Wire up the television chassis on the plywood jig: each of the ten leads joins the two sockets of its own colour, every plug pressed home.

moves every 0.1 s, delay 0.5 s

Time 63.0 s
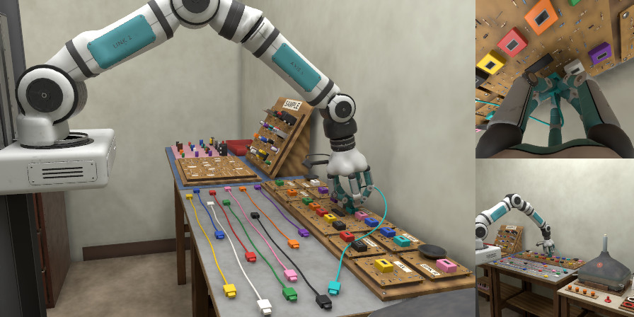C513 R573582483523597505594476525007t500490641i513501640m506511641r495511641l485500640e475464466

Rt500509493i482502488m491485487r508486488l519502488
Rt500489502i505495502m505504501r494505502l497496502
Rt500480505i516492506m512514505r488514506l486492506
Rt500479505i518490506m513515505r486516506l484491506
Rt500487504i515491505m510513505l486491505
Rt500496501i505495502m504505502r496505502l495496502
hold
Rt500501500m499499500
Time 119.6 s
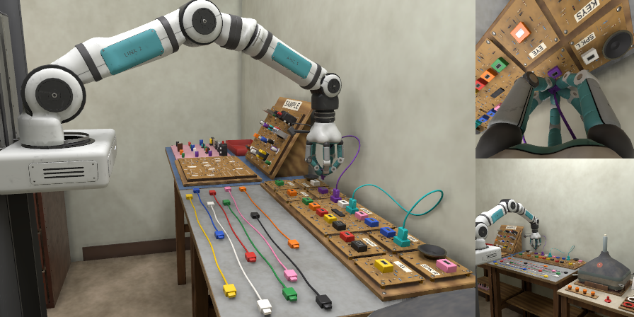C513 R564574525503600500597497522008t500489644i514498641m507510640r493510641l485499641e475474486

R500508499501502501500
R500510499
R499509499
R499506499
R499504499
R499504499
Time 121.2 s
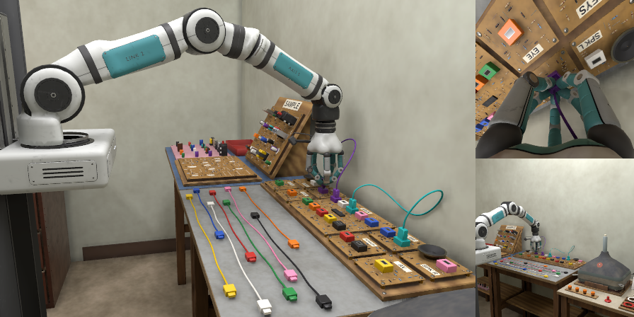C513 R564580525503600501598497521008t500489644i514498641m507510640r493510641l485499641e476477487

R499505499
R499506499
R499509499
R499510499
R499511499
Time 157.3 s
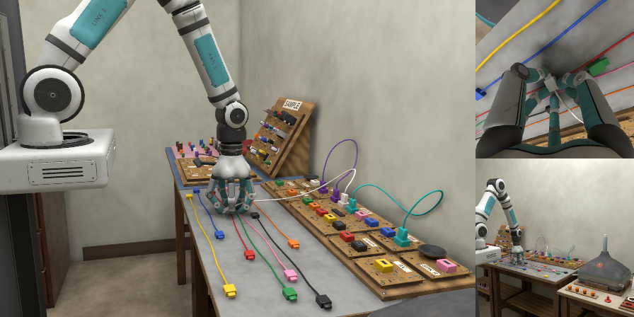C513 R495590495500600500596500529043t500469647i513499641m516523646r482523646l484498642e448439474

R511485502
R503494500
hold
hold
Rt500511499m494491500r506492500
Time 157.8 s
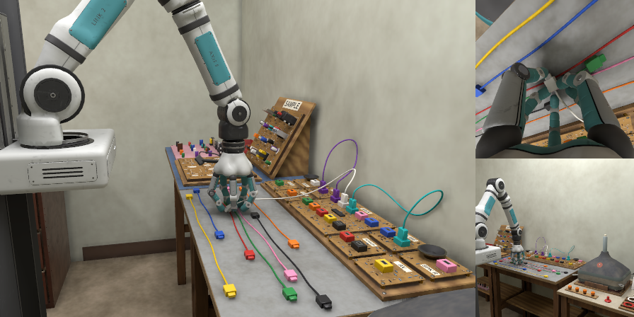C513 R498586496499600500596501529044t500469647i513499641m517523646r483524646l484498642e447438474

Rt500519499r507491500
Rt500528489m488484490r512484490
Rt500530484m488484489r512484489
Rt500529481i483497490m489484488r511484488l518498489
Rt500517489i482499489m491484487r509484487l519500488
Rt500516490i481499488m492483487
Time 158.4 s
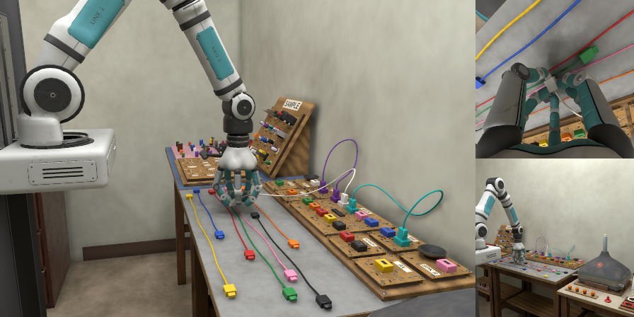C513 R499585496499600500596501529031t500476648i513500641m513519647r486519647l484499642e447438474

Ri481500488l520500488
Rt500516490l520501487
hold
hold
hold
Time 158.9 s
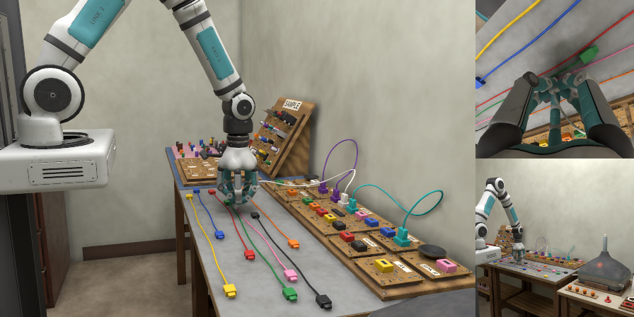C513 R499585496499600500596501529009t500489644i513500640m507511641r493511641l484499641e447438473

hold
hold
hold
R500491499
R501480500
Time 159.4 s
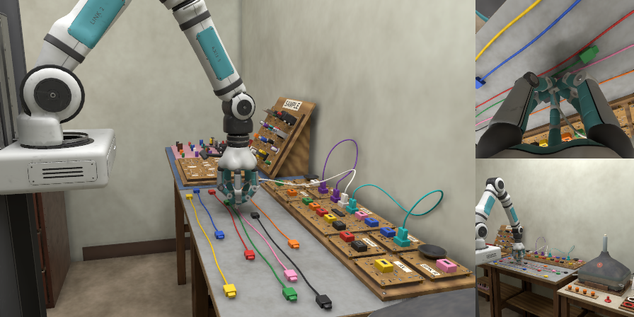C513 R499585496499600500596501529008t500489644i513499640m507511641r493510640l484499641e447438473

R510468507
R522462517500500499500
R535471528500501498500
R545485537501501498500
R550495540501501498500
R551499540501501497500
R550499540501501497500
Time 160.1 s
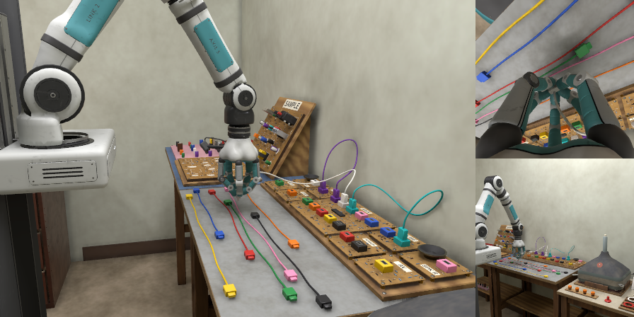C513 R504573500500600500596500529008t500489644i513499640m507511641r493510640l484499641e441435472

R549499539501501497500
R550499540501501497500
R549500539501501497500
R544502535
R538503530501500498500
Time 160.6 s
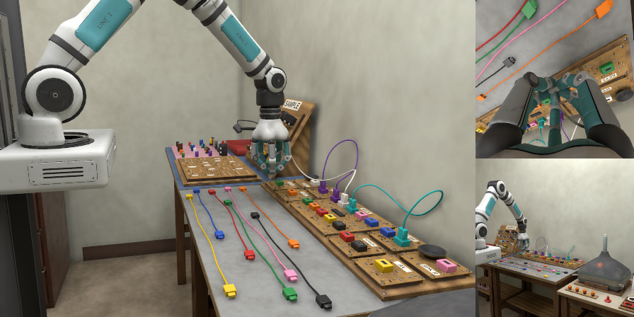C513 R529569519503600500596497527008t500489644i513499640m507511641r493510640l484499641e455447482

R529506523501500498500
R517510514
R508509506
R503504501
hold
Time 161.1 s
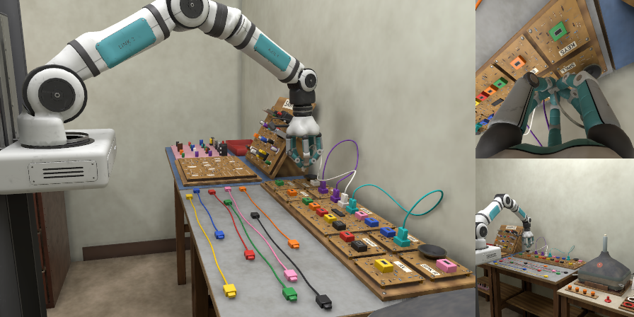C513 R557570542507600501596493526008t500489644i513499640m507511641r493510640l484499641e470471493

hold
hold
hold
R499503498500501499500
R499507498
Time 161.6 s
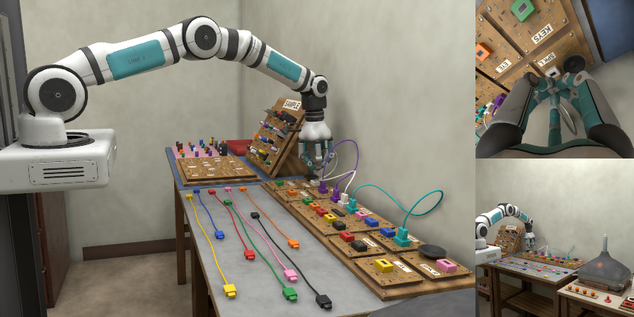C513 R562574546508600501596492526008t500489644i513499640m507511641r493510640l484499641e473481496

R499509498
R499508498
R499506498
R499504499
R499504499
R499503499
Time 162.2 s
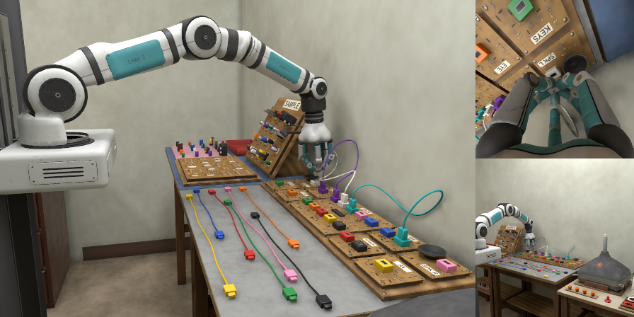C513 R562576546509600501596491525008t500489644i513499640m507511641r493510640l484499641e473481496

R499502499
hold
hold
Rt500501500i496498500m501499501r499500502l505497500
Rt500515490i483502491m491486490r508487491l518501490
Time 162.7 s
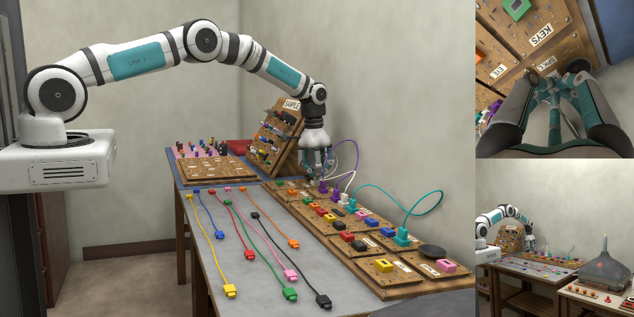C513 R562580545509600501596491525008t500489644i513499640m507511641r493510640l484499641e474482496

Rt500527478i469507474m482474473r517475475l533506474
Rt500531472i464508466m479470465r520471467l538508465
Rt500531473m480471467r519473469
R500503499
R500504498t500530474m481471467l537507467
R499506498
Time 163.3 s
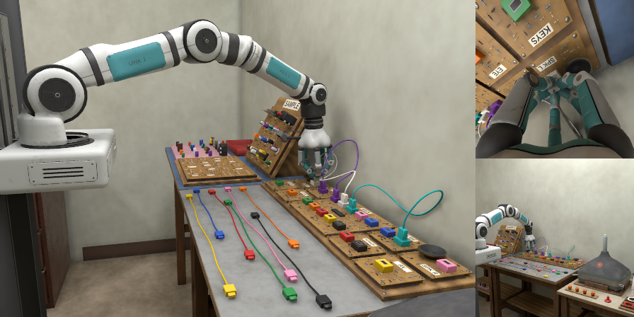C513 R562580545509600501596491525007t500488645i513499641m506510641r494509641l484498642e474483496

R499509498
R499510499
R499511499
R499510498
R499513498
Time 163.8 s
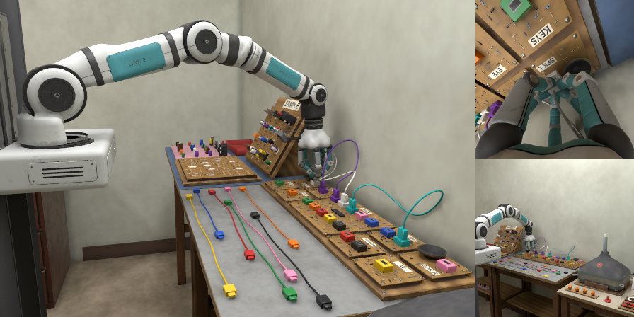C513 R562580546509600501596491525006t500489644i513500641m505510641r494509640l485499642e474483496

R499515498
R499517498
R499520499
R499522499
R499524498
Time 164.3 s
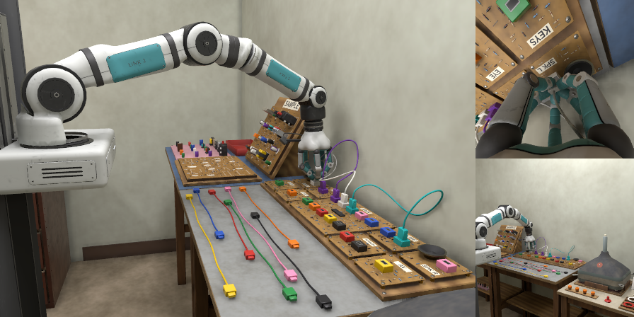C513 R562582546509600502596491525006t500489644i513500641m505510641r494509640l485499641e474484497

R499526498
R502502500500500500500
hold
hold
hold
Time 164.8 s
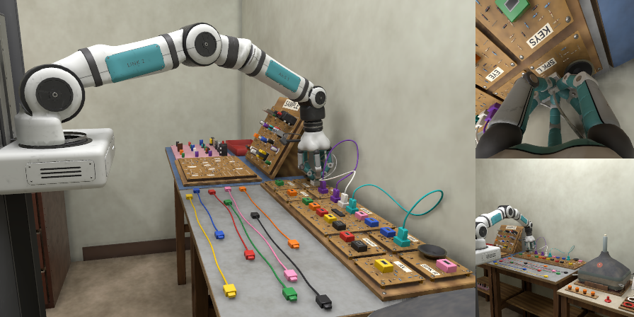C513 R562582546510599502596490525006t500489643i513500640m505510641r494510640l485499641e474485497

hold
hold
R500499499500500500500
hold
hold
hold
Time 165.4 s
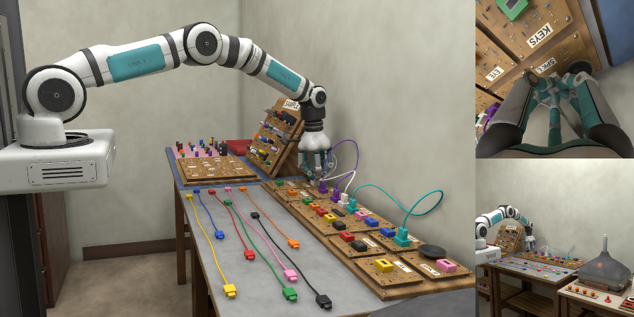C513 R563582546509600502596491525006t500489644i513500641m505509641r494509640l485499641e474484496

R499498499500500500500
hold
hold
Rm482471467r517473469
Ri466507467
Rt500517489i480504486m490483485r509484486l521504486
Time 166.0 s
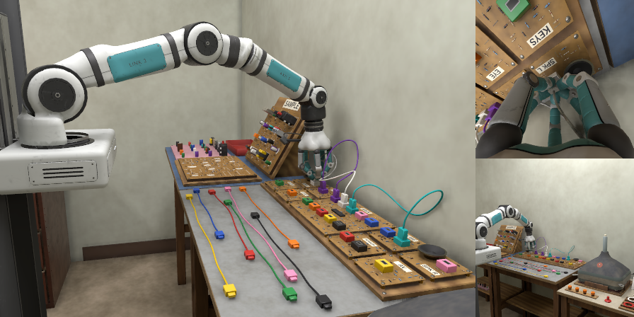C513 R562582546508600501596492525006t500489644i513500641m505510641r494509640l485499641e474484496

Rt500501500i501500500m502500500r498500500l501500500
Rt500499500r498500500l500500501
Ri501500500m502500500r498500500l500500499
Rt500500498i501500499m502500499r498500499l500500499
Rt500500499l500500499
Rt500495499i504499500m504503500r497504500l496498500
Rt500486501i512494503m509510503r491511503l488494502
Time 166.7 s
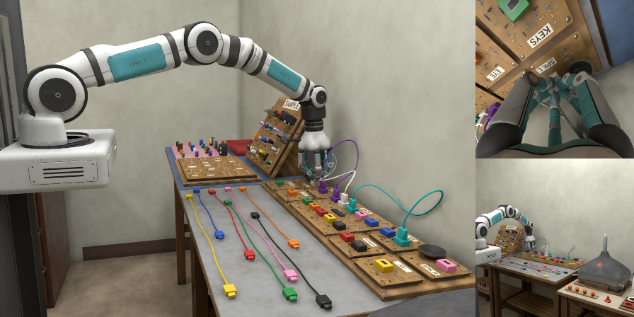C513 R562581546508600501596492525010t500487645i515500642m507511642r493511641l483498643e474483496

Rt500485502i511493504m511513505r490513505l485492504
Rt500490502i508494504m507509504r493509505l490494504
Rl496497503
Rt500499501i502498502m501501501l501499501
Rl502500500
Rm499500501r501500501l503500500
